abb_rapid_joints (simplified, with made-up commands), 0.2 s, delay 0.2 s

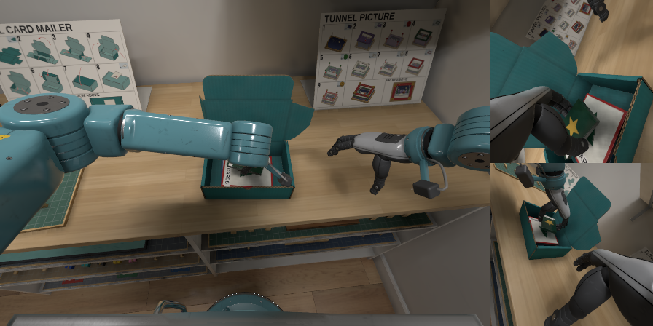R joints 110 76 -120 131 62 -41 31, 417 -251 128, 0 0 -100, 82 57 0, 96, tips 18 -10 123, 21 113 120, 4 112 124. L joints 84 11 -97 103 35 -86 73, 479 -12 83, 8 23 -97, -94 34 0, 54, tips 15 -13 124, 21 -82 126, 4 -82 126. Torso joints 293. Base. Head 0 54. Camera 146 0 538, 58 0 -81, 0 -100 0
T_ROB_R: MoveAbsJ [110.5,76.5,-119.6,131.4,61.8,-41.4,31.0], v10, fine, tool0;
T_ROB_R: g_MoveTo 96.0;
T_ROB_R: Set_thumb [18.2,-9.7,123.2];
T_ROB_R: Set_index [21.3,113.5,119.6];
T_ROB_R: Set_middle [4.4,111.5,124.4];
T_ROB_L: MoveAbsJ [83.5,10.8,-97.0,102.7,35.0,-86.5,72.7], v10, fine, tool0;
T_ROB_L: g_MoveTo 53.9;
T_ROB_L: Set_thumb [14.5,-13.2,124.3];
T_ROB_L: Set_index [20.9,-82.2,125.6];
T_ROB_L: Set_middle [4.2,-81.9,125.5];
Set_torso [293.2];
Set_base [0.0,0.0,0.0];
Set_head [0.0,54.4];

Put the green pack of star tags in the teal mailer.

T_ROB_R: Set_thumb [18.1,-9.2,123.3];
T_ROB_R: Set_index [21.3,113.3,120.0];
T_ROB_L: MoveAbsJ [80.6,10.5,-98.7,100.4,31.8,-83.9,73.2], v80, fine, tool0;
T_ROB_L: g_MoveTo 39.4;
T_ROB_L: Set_thumb [14.7,-23.1,123.3];
T_ROB_L: Set_index [21.2,-75.6,124.5];
T_ROB_L: Set_middle [4.3,-77.4,124.4];
